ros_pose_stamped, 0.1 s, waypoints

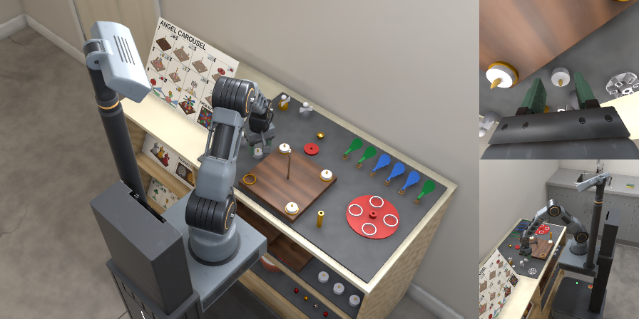R 455 181 60, 0 -1 -100, -91 41 0, 50. Base. Camera -457 -639 1421, 46 46 -76, 69 -72 -2
pose: {position: {x: 0.4553, y: 0.1807, z: 0.0603}, orientation: {x: 0.542, y: -0.840, z: 0.003, w: 0.003}}
gripper: {position: 0.0502}
base: {forward: 0.0000, left: 0.0000, turn_left: 0.000}

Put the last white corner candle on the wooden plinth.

pose: {position: {x: 0.4590, y: 0.1902, z: 0.0462}, orientation: {x: 0.538, y: -0.843, z: 0.003, w: 0.003}}
base: {forward: -0.0002, left: 0.0000, turn_left: 0.000}
